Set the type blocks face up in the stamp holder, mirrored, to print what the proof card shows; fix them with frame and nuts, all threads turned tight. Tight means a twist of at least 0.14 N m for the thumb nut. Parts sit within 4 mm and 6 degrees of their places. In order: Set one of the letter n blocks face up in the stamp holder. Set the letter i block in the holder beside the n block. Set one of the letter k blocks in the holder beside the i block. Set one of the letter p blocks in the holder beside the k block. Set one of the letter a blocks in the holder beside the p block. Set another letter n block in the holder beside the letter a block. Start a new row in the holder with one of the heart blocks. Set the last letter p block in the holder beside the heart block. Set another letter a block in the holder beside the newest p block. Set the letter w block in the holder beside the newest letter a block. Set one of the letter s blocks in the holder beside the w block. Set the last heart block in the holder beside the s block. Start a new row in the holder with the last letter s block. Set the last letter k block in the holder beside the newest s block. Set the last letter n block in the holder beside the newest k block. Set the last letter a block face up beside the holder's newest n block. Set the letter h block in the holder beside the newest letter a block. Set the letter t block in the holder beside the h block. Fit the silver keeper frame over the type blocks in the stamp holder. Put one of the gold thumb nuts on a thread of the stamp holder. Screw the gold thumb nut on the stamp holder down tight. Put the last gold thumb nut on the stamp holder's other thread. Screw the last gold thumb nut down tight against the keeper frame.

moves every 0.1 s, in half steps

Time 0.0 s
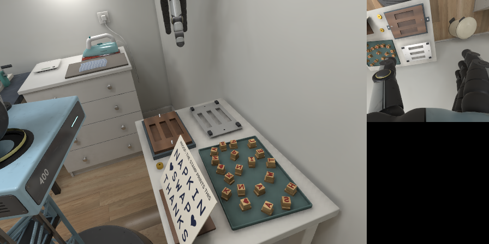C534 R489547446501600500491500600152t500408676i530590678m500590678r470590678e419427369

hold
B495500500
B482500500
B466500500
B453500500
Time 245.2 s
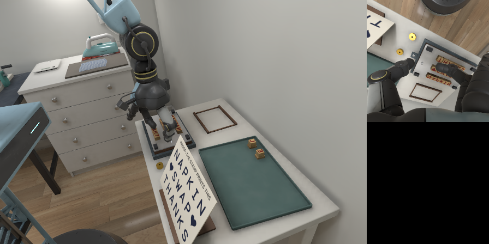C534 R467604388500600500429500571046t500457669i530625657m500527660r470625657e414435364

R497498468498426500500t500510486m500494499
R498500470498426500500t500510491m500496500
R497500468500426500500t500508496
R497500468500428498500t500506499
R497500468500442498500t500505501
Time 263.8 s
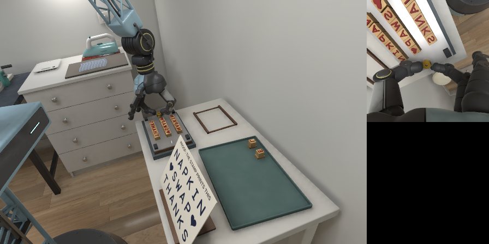C534 R461616434506600498403506523020t500477657i530610668m500520660r470608669e417448392

R504500498503418512500t500500501i500515488m500497500r500516488
R500500498500402506500t500500501m500499500
R500500498500406502500
R502498500500444500500t500504500i500505496m500498501e518502480
Rt500501499i500501499m500498499r500501499
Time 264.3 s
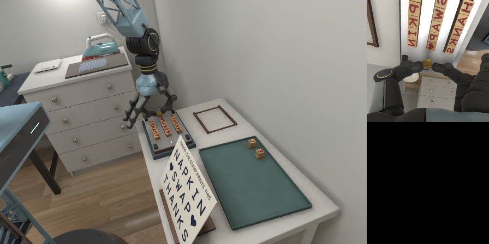C534 R461616434501600500411501455018t500478658i530624657m500519660r470623657e428450381

R500500500t500501500m500500501r500501500
Rt500503500
Rt500501499i500500501m500498499r500499501
R500500498500504500500t500502499i500497503m500495498r500495504
R498500498502538502500i500494505r500493506
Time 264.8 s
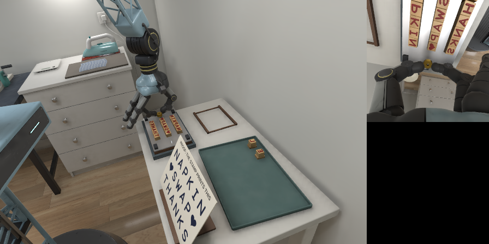C534 R461616434501600500412501453015t500480658i530624657m500518660r470624658e428449381

R498500500502580500500t500503499i500493506m500495498r500492506
R498502500500598496500i500492506m500495498r500492506e454492546
R496502502497592492500t500504498i500492506m500494497r500492506
R496502500497582490500i500492506m500493497r500492505
R496502500497582488500t500505497i500492505r500492505e437498565
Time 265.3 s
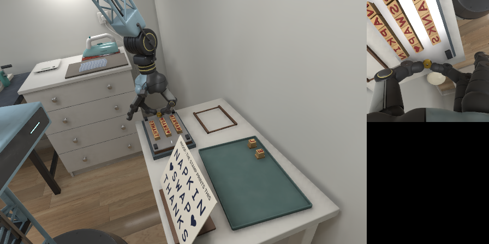C534 R461616434505600499403505526014t500479658i530612667m500516659r470611667e418448391

R496502502495588490500i500492505r500492505
R496504502493594493500i500492505r500492505
R498504502494604497500t500506497i500492505r500492505e451520564
R498504502496616498500i500493504m500495498r500493504
R498504502498622500500
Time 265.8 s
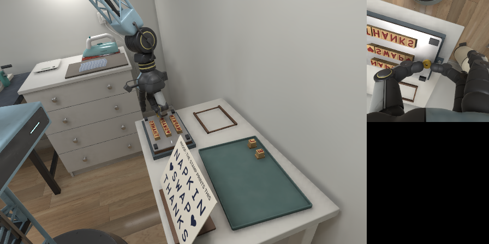C534 R462616434505599490459511591014t500478658i530600674m500515659r470599675e405451406

R498504500500624500500
R496504500504624500500e484514529
R496504500510624497500
R496504500513624493500i500498500r500499500e479500512
R494504500513622491500
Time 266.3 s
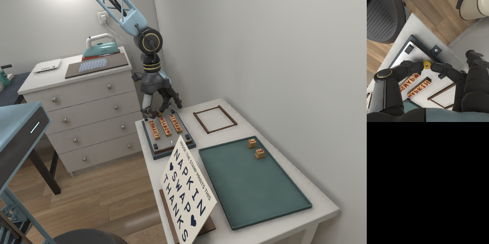C534 R462616433498600496563504577014t500479658i530597675m500516659r470597676e401453412

R494504502507616491500i500498501r500499500
R494504502504610496500i500498501r500498500e457514538
R494504502501596492500
R494506502499576484500
R492506503496564476500
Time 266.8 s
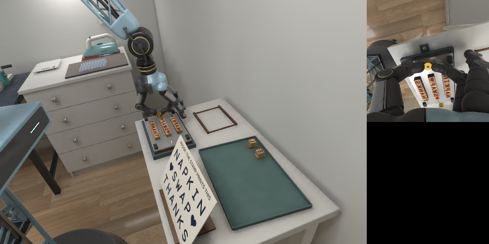C534 R462616433506600500600494498015t500480657i530595676m500518660r470594676e389455419

R492508501496556476500m500493498
R494508500497538482500t500501500m500497499
R496506500t500499501m500499500
R496506500500502498500t500498501
R496504498500496502500t500497501m500500499
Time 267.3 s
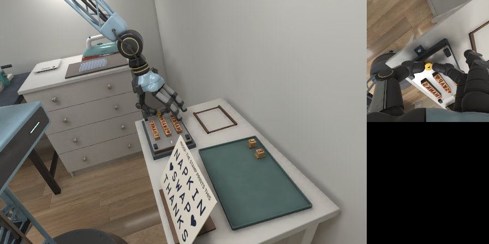C534 R462616434518598495594481471015t500481657i530595676m500520660r470594676e377459426

R498504498501478510500t500497500
R500502498501454518500i500502499r500502499e565480463
R504500498502442524500m500499500
R502500500502434524500m500499501
R500500502501418516500m500499501
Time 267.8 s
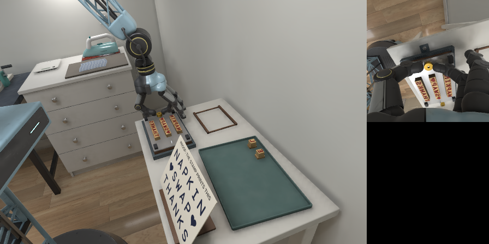C534 R462616433507600499600493501019t500478657i530596676m500521659r470595675e391455419

R502498500501402508500
R500496500497390508500e542492468
R500498500491384511500i500502499r500502499
R500502502489380509500i500514492r500513493
R500500500489378507500t500499501i500517490r500521488e518502495
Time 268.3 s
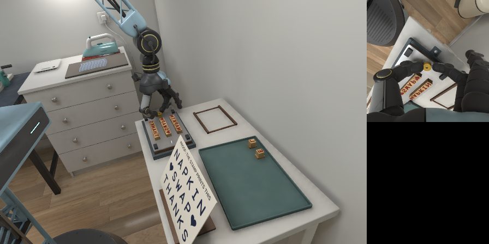C534 R461617434498600494550506587019t500478657i530600674m500520660r470599673e402453411

R500498500490378503500i500516490r500519489
R498500500494376498500i500510493
R500500498498376498500i500506496
R500500498502378500500t500501500
R500500500504388502500
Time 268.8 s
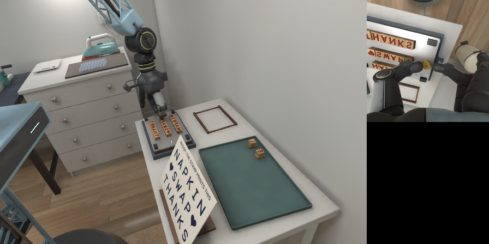C534 R461616434507599490445512583020t500477658i530618663m500520660r470618662e407450404

R500500498506398503500t500501500e538484447
R500500498506406505500
R500500498505414510500t500501500
R502498498503422512500
R504500498503422512500i500507494m500498500r500506494
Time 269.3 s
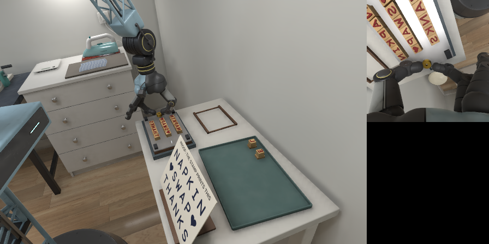C534 R461616434504600499401505515019t500477658i530618662m500520660r470618662e419448390

R502500498501408508500m500499500
R502500496500398504500t500502499i500503497m500496498r500503497
R500498498500428502500t500504498i500494505m500494497r500497503
R500500500500470500500t500501500i500501499m500499500r500502499
Rt500499501
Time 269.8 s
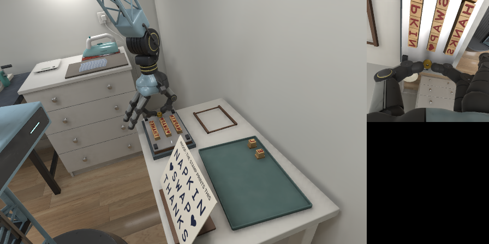C534 R461616433501600500412501453015t500479657i530620660m500517659r470622659e428450380

R500500500t500501500i500503498m500498500r500501499
Rt500502499i500496504m500496498r500494505
Ri500493506r500493506
Rt500503499m500495498r500492506
Ri500495504r500492506
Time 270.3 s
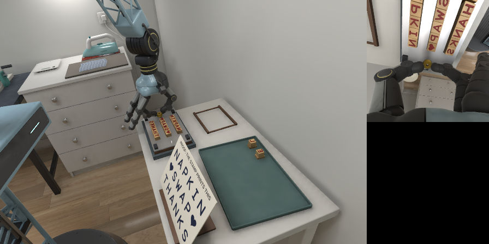C534 R461617433501600500412501453015t500479657i530618663m500517659r470617663e428449380

Rt500504499i500492505m500494498r500492506
Rt500504498i500492506m500493497r500492505
R500500500t500505498i500492505m500492497r500492505
Ri500492505r500492505
Ri500493504r500492505
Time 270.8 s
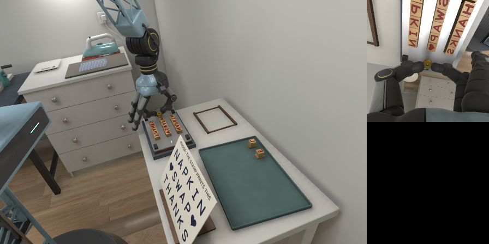C534 R461616433501600500412501453014t500479658i530607670m500517660r470605671e428449380

R500500500500520502500i500493504r500492504e491498511
R500502502502564502500i500494503r500495502
R498502502500594498500i500495502m500492496r500497501
R498502502500596494500i500496502r500497501
R496502502497586490500i500496502
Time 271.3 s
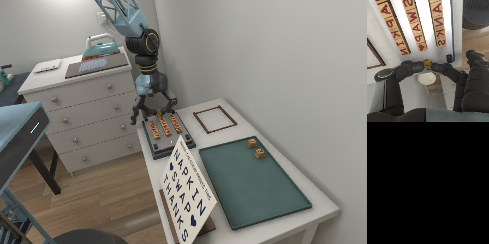C534 R461616433501600500400501497014t500479658i530598675m500517660r470597675e422448387

R496502502497582488500e435498566
R496504502495586488500
R496504502493590491500
R498504502494600495500
R498504502496612498500e461520559
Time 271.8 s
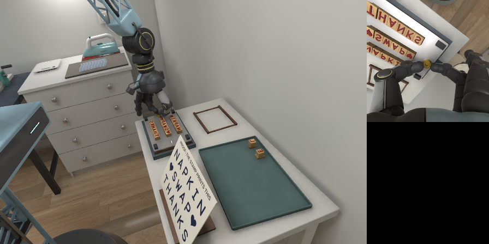C534 R462616434507599492434511574014t500478659i530595676m500515659r470595676e408449402

R498504502498622500500
R498504502498626500500
R498504500502626502500i500499500m500494498r500499501
R496504500508624499500e488510519
R496504500512624495500
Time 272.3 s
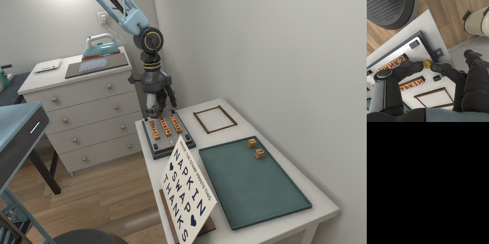C534 R462616434497600492536508593014t500478658i530594676m500515659r470595676e403453411

R494504500513624491500
R494504500509620491500e463500519
R494504500503614494500
R494506502500602494500
R494506502499584486500
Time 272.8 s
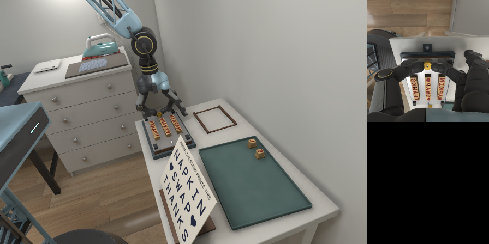C534 R462616433502600500599498517014t500480658i530594676m500517660r470595677e394454416

R492508503498568480500e426518548
R492508503498560476500e412526555
R492508501496546480500t500502499m500495498e426528548
R494508500497524488500t500499501m500499500
Rt500498501
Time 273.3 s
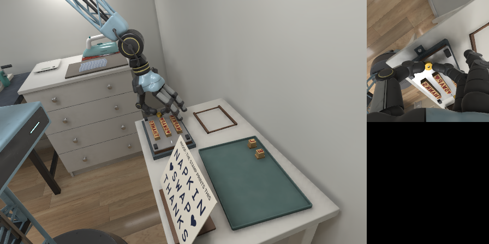C534 R462616434517598496594482471015t500481657i530594676m500519660r470595677e378459426

Rt500497501m500499500
R496504498t500497500m500499500
Rt500497500m500501500
R498504498500488506500
R500502498501464516500t500499500
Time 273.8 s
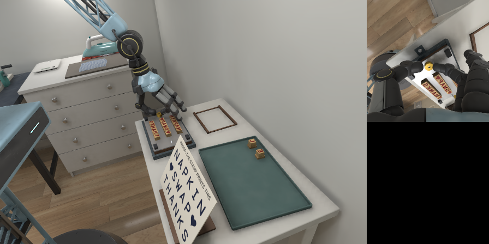C534 R462616434518598495594482472020t500478658i530594676m500521660r470595677e378458426

R502502498502446524500
R504500498504438526500m500498501
R502498500502426520500
R502498500501408510500e553486461
R500498500498394506500
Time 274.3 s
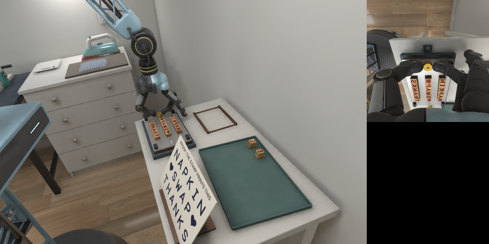C534 R462617434501600500594499534020t500477658i530594676m500520661r470594677e396454415

R500498500495386508500
R502500500489380511500i500504498m500501499r500504498
R500500500487378509500i500516492r500516491e520506494
R498500502490378503500i500520489r500522487
R498500500494378500500i500516490r500516490
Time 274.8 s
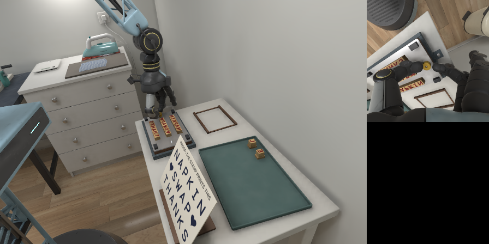C534 R461617434499599490516510598021t500477658i530608670m500521660r470608669e403453410

R500500498498378498500t500501500i500509493r500509494
R500500498500378498500e515482467
R498500498502382500500
R500500498504392504500
R502500498506402505500t500502500
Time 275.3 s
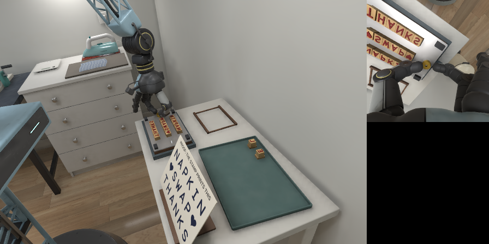C534 R461617434508599492428511569021t500477658i530617663m500521660r470617663e410449400

R502500498507412509500
R500498498505420512500t500501500i500501500
R502498498503424512500t500500501i500508494r500507494e557504443
R502500498503416510500t500499500m500496500
R502500498500400506500m500495500
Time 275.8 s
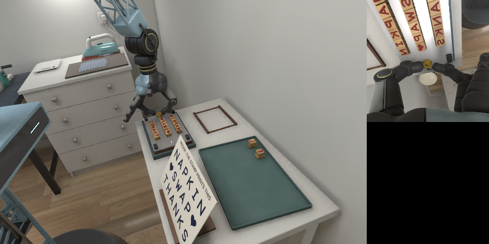C534 R461617434501600500400501491019t500478658i530623659m500520660r470622659e424449385

R502500496500412502500e535506465
R500500500502452500500t500503499i500499501m500499499r500501500
Rt500505499i500496504m500497498r500495504
Ri500494505r500493506
Rt500503499i500494505
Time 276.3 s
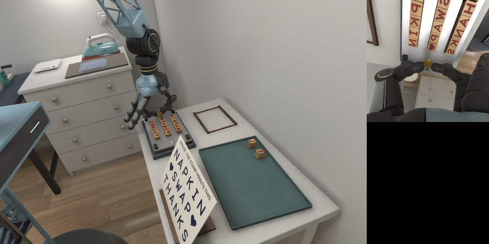C534 R461617434501600501412501452015t500479658i530622659m500517659r470620661e429449380

R500500500500526500500t500503499i500496504m500495498r500498501
R500500500498570502500i500497502r500499501
R498500500498596498500t500504498i500497502m500494497r500499501
R498502500499594492500t500505498i500493504m500493497r500499501e444492555
R496502500499584488500i500492505r500497502
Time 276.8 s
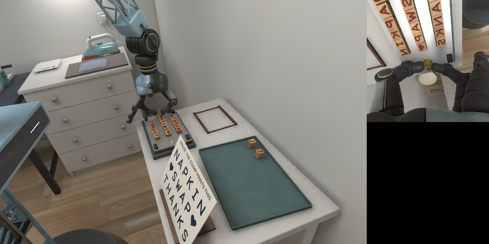C534 R461616434503600500400503507014t500480658i530612667m500517659r470612667e422448387

R496502502497582488500i500492505
R496502502495586490500i500492505r500498502
R496502502493590493500t500506497i500492504r500497502e441512569
R496504502494600495500r500498501
R496504502494614499500i500496502
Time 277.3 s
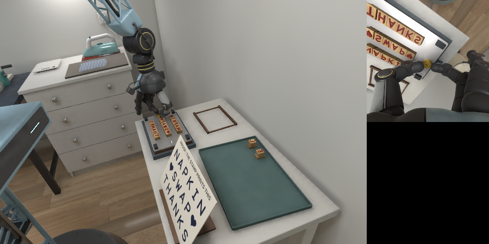C534 R462616434507599492436511576014t500479659i530599674m500516659r470606672e408449402

R498504502498622500500i500495502m500495498
R498504502500624500500e478522544
R496504500504624500500
R496504502508624499500
R496504500512624495500e481502514
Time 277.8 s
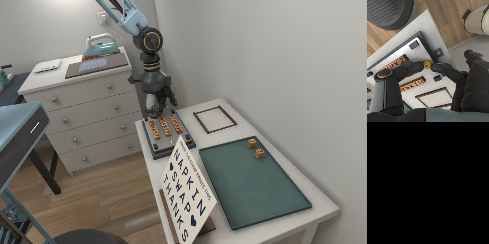C534 R462616434498600491528509596014t500479659i530595676m500516659r470602674e403453411

R496504502513622491500
R494504502509618491500
R496504502504614496500e459512534
R496504502500600494500
R494506502499582486500
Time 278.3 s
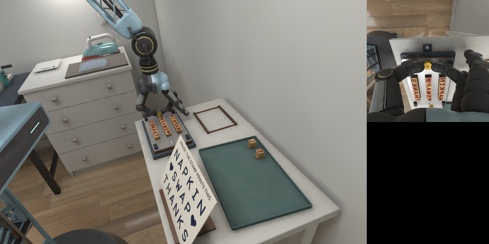C534 R462616433501600501597499523014t500480658i530595676m500517659r470602674e394454417

R494506502498566478500
R492508501496560474500t500504498e410526556
R494508500496544480500t500502499m500496498r500503498e424528550
R494506500497522490500t500499501m500499500r500501500e458518528
Rm500499499
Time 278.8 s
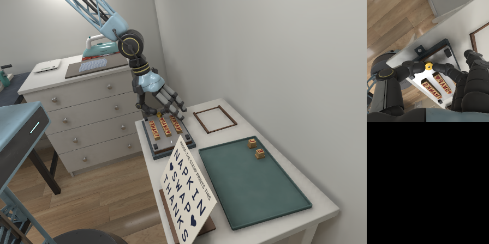C534 R462616434517598495594482471015t500482657i530595676m500520660r470602674e378459426

Rt500497501
R498504498500482506500m500500499r500501500
R500502498501460516500t500497500i500504498m500499500r500502499
R504500498504444522500i500506497r500503498
R504500500504438524500i500505498r500503498
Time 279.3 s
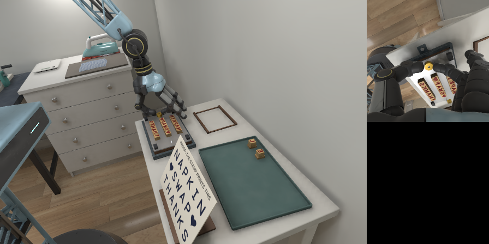C534 R462616433511599498598488487019t500479657i530596675m500521659r470604673e387456421

R502498500501424518500e567488460
R502498500499408510500
R500498500497394508500
R500498500493384511500i500510494r500508495
R502500500491380511500i500516490r500510493e531504487
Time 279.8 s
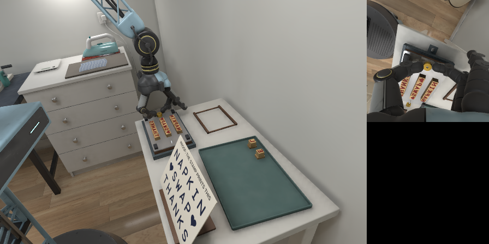C534 R462616434498600497572503569019t500478657i530602673m500520660r470605672e401453412

R498502502489378507500i500518488r500516488
R498500500490378503500i500513490
R500500500494378500500
R502500498498378498500t500501500
R498500500500376498500i500502499r500504496
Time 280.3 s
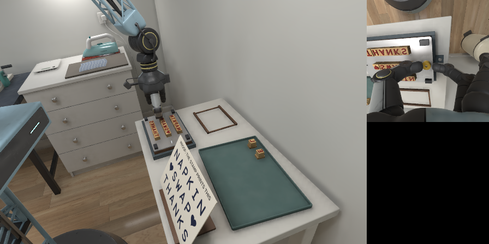C534 R461617434503599489471512595020t500477658i530621660m500520660r470619662e405452407

R498500498502382500500e525482458
R500500498504394504500r500504497
R502500498507404507500
R502498498507412509500
R502498498505420512500
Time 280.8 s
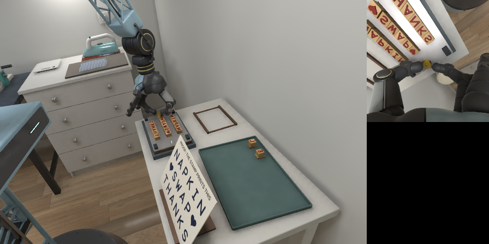C534 R461617434507600497409508540020t500477658i530622659m500520660r470620661e416448393

R502498500503424512500i500503498r500504496e558506445
R502500498503414510500t500504500m500496500r500504496
R502500496500398506500t500501500i500501499m500499500
R502500496500416502500t500501500
R500500500502458500500t500499500i500501499m500498500
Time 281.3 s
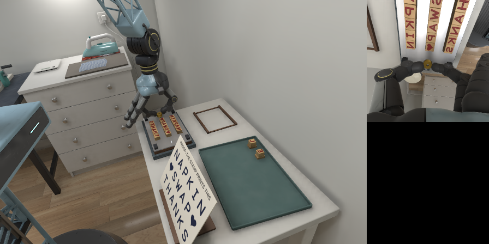C534 R461617433500600500410500457016t500479658i530623659m500518660r470620661e429450381

Rt500501499i500501499m500497499r500504497
Rt500503499i500499501m500495498r500501499
Ri500496503r500498502
Rt500503499i500495504m500495498r500495504
R500500500500510500500t500503499i500495504m500494498r500492506
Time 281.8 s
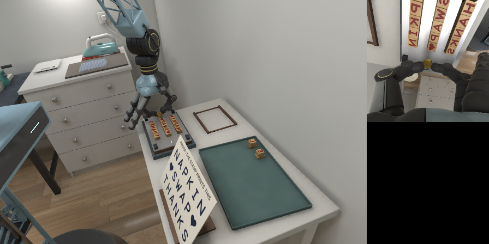C534 R461617434500600501412501453014t500480658i530618663m500517660r470619662e429450380

R500500500500550500500t500504498i500492506m500493497r500492506e478496524
R500500500500590500500t500505498i500492506m500492497r500492506
R498500502500598496500i500492505r500492505
R498502502497588490500i500494504r500492505
R496502502497580488500i500495503e435496568
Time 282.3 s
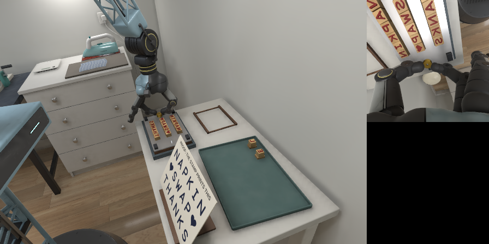C534 R461616434504600500401504516014t500480658i530608670m500517660r470607671e420448389

R496502502495584490500i500494503r500493504
R496504502493588491500
R498504502493596493500i500496502m500494497
R498504502494608497500i500495502r500497501
R498504502496618500500e466524555
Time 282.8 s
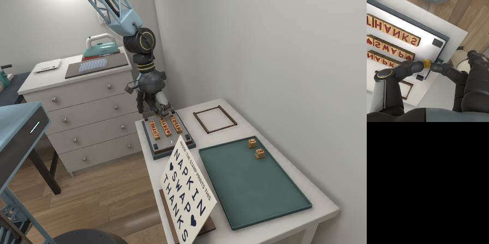C534 R462616434506599491446511584014t500478659i530600674m500516659r470600674e407450404

R498504502498622500500i500495502r500497501
R496504500502624500500i500496502r500496502
R496504500506624500500
R496504500510622497500e485504515
R494504500513622493500
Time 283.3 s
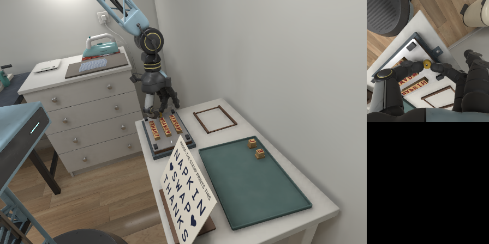C534 R462616433497600494551507586014t500479658i530594677m500516659r470595676e403453411

R494504502511620489500
R494504502505616492500e458508530
R494504502502608496500
R494506504501588490500e443516543
R494506502498570480500
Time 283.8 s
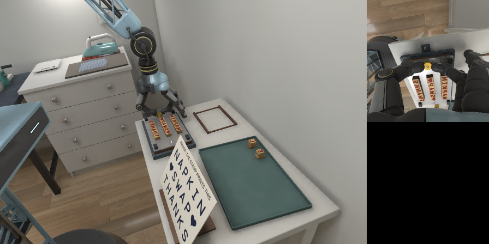C534 R462616433503600500600497506014t500480658i530594677m500518660r470595677e392455418

R492508501496560474500
R492508501496552478500t500503499m500494498
R494506500497530486500t500500501m500498499
R496506498498510494500t500498501m500499500
R496506498m500499499
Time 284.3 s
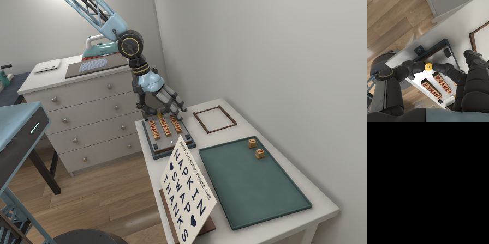C534 R462616434518598495594481471015t500481658i530594677m500520660r470595677e377459426

Rt500497500m500500499
Rt500497500m500501500
R498504498500492504500
R500502498501470514500
R502500498502450522500
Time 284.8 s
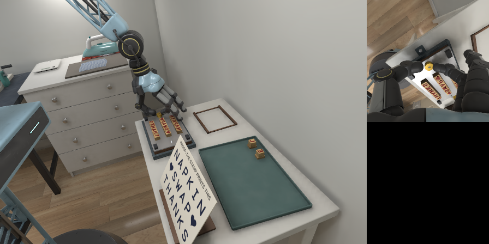C534 R462616434515599496596484478020t500478658i530594677m500521660r470595677e381458424

R504500498504440526500m500499501e584480453
R502498500502430522500m500498500
R500498500501412514500
R500498500499398508500m500499500
R500498500497386508500
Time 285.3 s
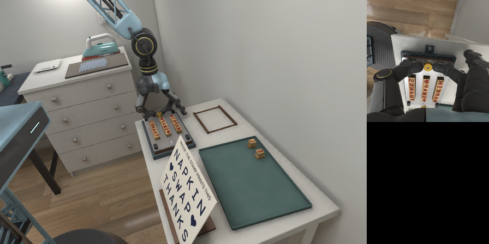C534 R462617434500600500589500546019t500477658i530594677m500520660r470595677e398453414

R500500502491380511500i500502499r500502499e535502483
R500500500489378509500i500516492r500516491
R500500500488378505500i500520488r500517491
R500500500492378501500i500516490r500516490e507494489
R500500500496378498500i500511492r500511492
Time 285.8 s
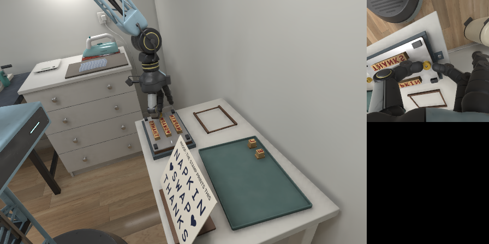C534 R461617434500599489501511599020t500477658i530612667m500520660r470611668e404453409

R498500500500378498500i500506496
R500500498502380500500r500504497
R500500498504390504500t500502500
R500500498504400506500e544486444
R500498498507410507500
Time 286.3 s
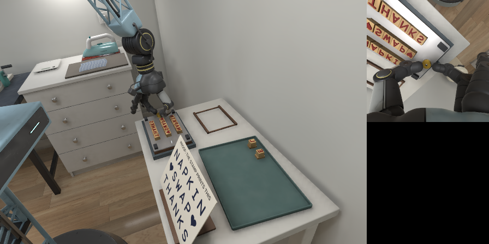C534 R461617434508600495415509553019t500477658i530618663m500520660r470618663e412448398

R500500498505418510500
R502498498503422512500
R504500498503418512500i500507494m500497500r500507494
R502500498501404508500m500498499e552508448
R502500496500404504500m500499500
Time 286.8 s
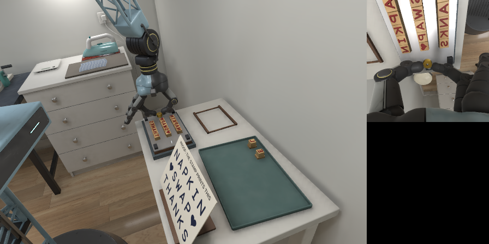C534 R461617434501600500401501488017t500478658i530621660m500519660r470621660e426449383

R500498500500440500500t500503500
R502500500502480500500t500501499m500498499
Rt500503498i500496503m500495498r500496504
Ri500493506r500494505
Ri500492506m500495498r500493506
